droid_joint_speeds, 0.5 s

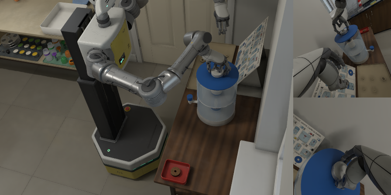R joints 90 46 -61 94 -116 87 -115, 660 -54 1106, 2 -1 -100, 100 0 2, 54, tips 13 15 134, 26 84 135, 7 85 136, -11 46 60. L joints 95 83 -82 113 116 -52 -14, 609 257 1112, 0 0 -100, -50 87 0, 44, tips 14 -21 134, 26 -81 136, 7 -81 135, -11 -43 71. Torso joints 701. Base. Camera 866 -1249 2382, -30 57 -76, 94 32 -13

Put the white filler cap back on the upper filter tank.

[0.00, -0.06, -0.02, 0.00, -0.03, 0.00, 0.05, 0.62, 0.000, 0.000, 0.000, 0.000, 0.000, 0.000, 0.000, 0.000, 0.000, 0.000, 0.000, 0.000, 0.00, 0.00, 0.00, 0.00, 0.00, 0.00, 0.00, 0.58, 0.000, 0.000, 0.000, 0.000, 0.000, 0.000, 0.000, 0.000, 0.000, 0.000, 0.000, 0.000, 0.000, 0.000, 0.000, 0.000]
